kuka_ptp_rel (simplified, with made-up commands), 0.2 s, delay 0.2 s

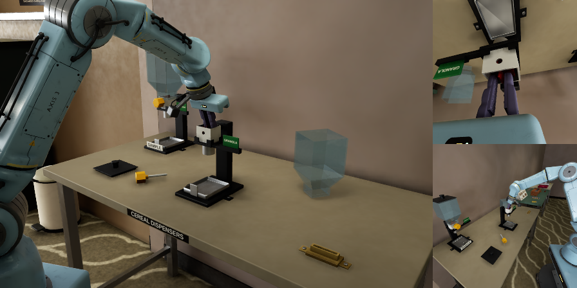R joints 55 24 34 94 -32 54 -5, 547 -274 933, 31 -14 -94, 41 91 0, 13. Torso joints 342. Base. Camera -435 -568 1202, 92 25 -31, 27 -96 0

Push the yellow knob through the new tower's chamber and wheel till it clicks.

; hold
